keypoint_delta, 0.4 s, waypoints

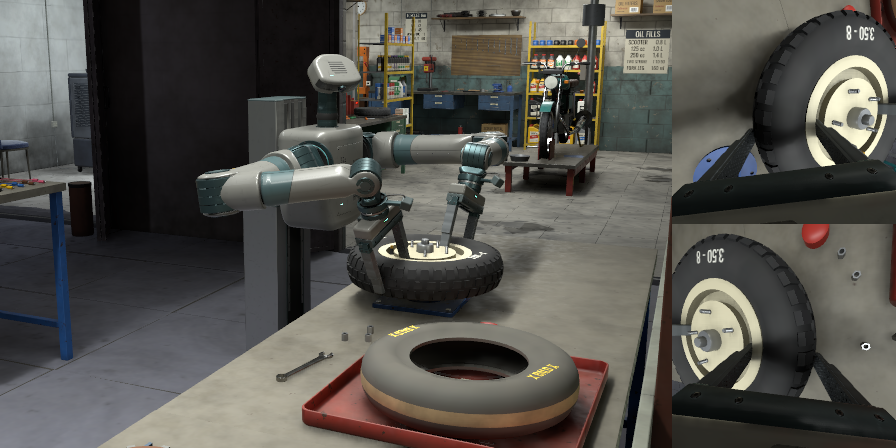R 132 490 1829, 26 91 31, -56 40 -72, 108. L 308 490 2054, -25 92 -31, -55 -40 -73, 106. Base. Camera 1354, 0 20 98, 100 0 0

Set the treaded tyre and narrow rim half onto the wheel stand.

R500496498508492514490506494 L501496501491493490509505511 B500500500
